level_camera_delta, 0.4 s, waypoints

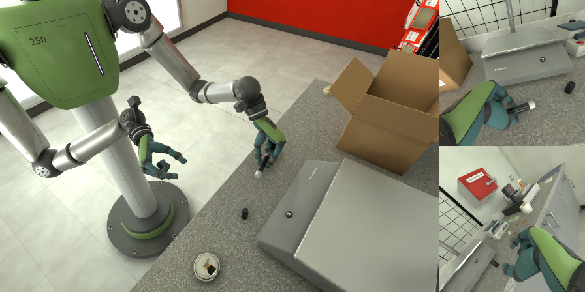R -119 493 377, 92 22 -31, -32 0 -95, 21, tips 15 22 124, 15 72 125, 6 43 75, -10 40 66, -21 39 60. L 127 558 444, -18 91 -38, -90 0 43, 5, tips 16 -31 125, 17 -57 126, 6 -45 62, -10 -43 56, -22 -41 51. Camera 597, -1 74 68, 100 2 0

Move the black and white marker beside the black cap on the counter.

R500500500500500500499t500500500i499500500m500500500r500500500l500500500 L479500485500535500495t502482495i502518493m500500500r500500500l501501500
